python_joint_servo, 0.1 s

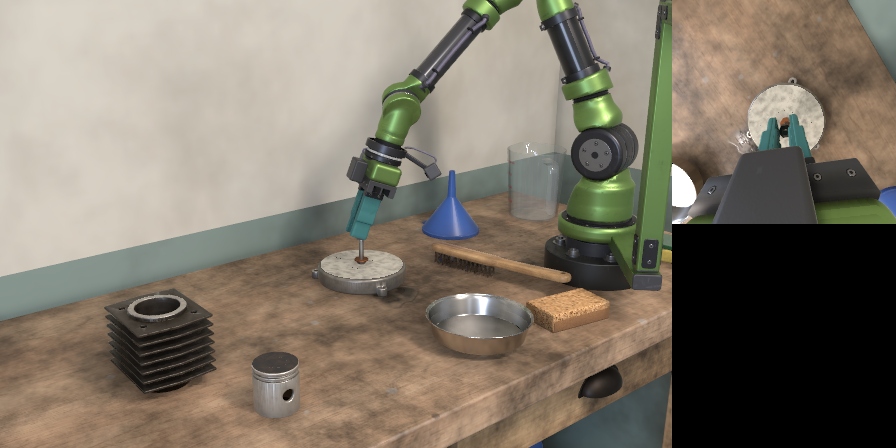R joints 30 20 42 123 -28 28 -2, 403 70 91, 32 13 -94, 36 -93 0, 16. Camera 250 1325 509, 14 -94 -31, -99 -14 -2
arm.servo_j([0.521, 0.343, 0.732, 2.145, -0.496, 0.481, -0.028])
arm.gripper.move(0.016)

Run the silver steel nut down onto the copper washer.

arm.servo_j([0.346, 0.338, 0.567, 2.163, -0.567, 0.429, 0.248])
arm.gripper.move(0.000)
